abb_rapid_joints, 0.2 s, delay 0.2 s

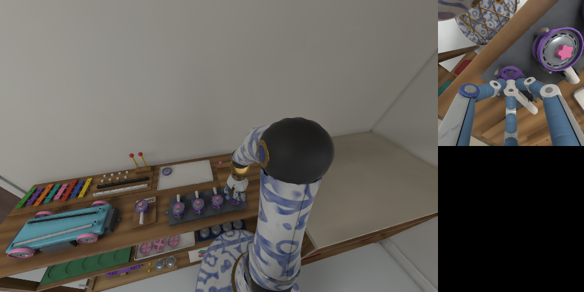R joints 2 9 -4 135 2 36 -25, 364 -27 848, -1 1 -100, 95 30 -1, 19, tips 0 -17 146, 14 8 146, -16 10 146. Torso joints 454. Base. Camera 22 132 1486, 73 -17 -66, -22 -98 0
MoveAbsJ [1.9,9.1,-3.7,135.2,1.8,36.4,-24.7], vmax, fine, tool0;
g_MoveTo 18.8;
Set_thumb [0.0,-16.7,145.9];
Set_index [14.3,8.1,146.4];
Set_middle [-16.4,9.7,146.2];
Set_torso [453.8];
Set_base [0.0,0.0,0.0];

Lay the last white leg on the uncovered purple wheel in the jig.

MoveAbsJ [0.9,9.7,-3.5,135.7,-0.9,34.9,-24.8], vmax, fine, tool0;
g_MoveTo 3.9;
Set_thumb [0.0,-8.7,142.0];
Set_index [3.3,3.0,141.4];
Set_middle [-5.4,3.8,140.9];
Set_base [0.1,0.1,0.0];
